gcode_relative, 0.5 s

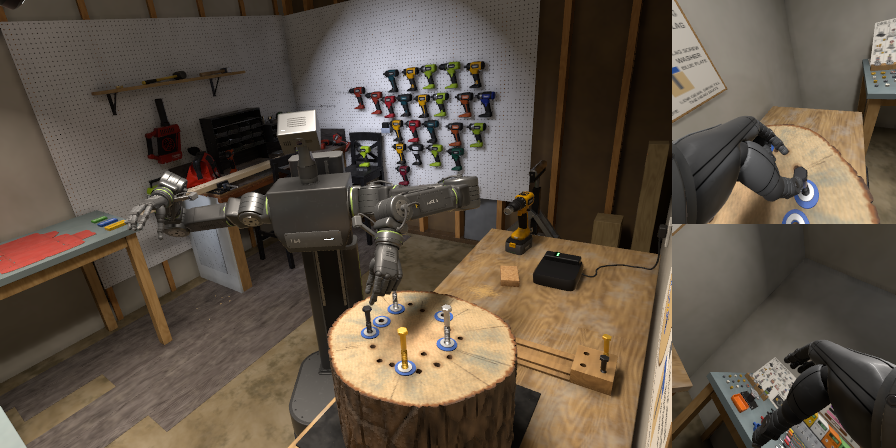R 420 -370 1190, 64 0 -77, 77 0 64, 81, tips 13 -10 103, 18 89 104, 3 90 105, -11 90 102, -24 88 86. L 565 223 1061, 12 -42 -90, -97 -25 -2, 21, tips 13 -16 104, 13 -62 106, 6 -37 62, -8 -33 55, -18 -33 50. Base. Camera 1342 313 1566, -91 -17 -38, -13 98 -12

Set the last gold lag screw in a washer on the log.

T1 G91 G1 X-0.3 Y0.1 Z0.1
T2 G91 G1 X-29.4 Y103.0 Z17.3 A-0.1 B-0.1 C4.5 S20.9
